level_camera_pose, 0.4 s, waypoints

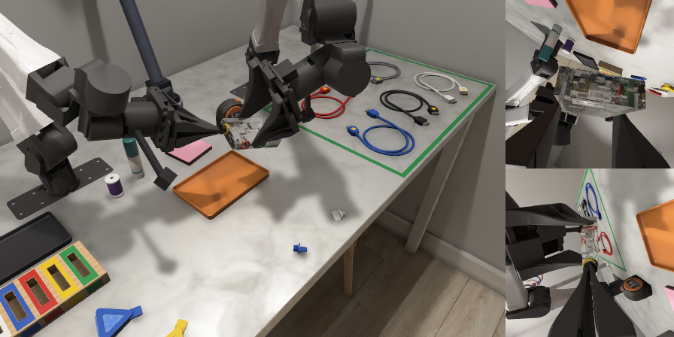R -77 361 532, 82 28 51, -29 95 -6, 3. L -12 380 559, -85 42 -31, 43 25 -87, 60. Camera 513, -1 64 76, 100 2 0
R481590383582528551471595494003 L497595390415542469543525413060

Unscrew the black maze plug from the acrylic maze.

R480591384582524552479597488000 L497595391415545474542530414049
